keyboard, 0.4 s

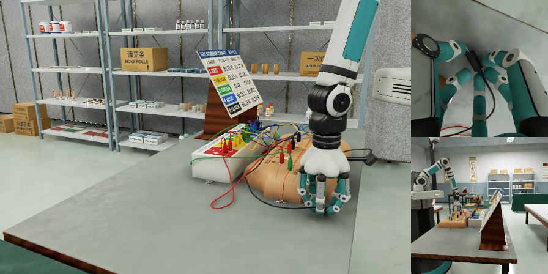R 266 370 705, 2 100 1, -87 2 -49, 31, tips 0 -41 146, 20 -6 146, 8 11 146, -9 12 147, -19 -6 147. Base. Camera 395, 0 27 96, 100 1 0

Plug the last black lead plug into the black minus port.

> r3 x1
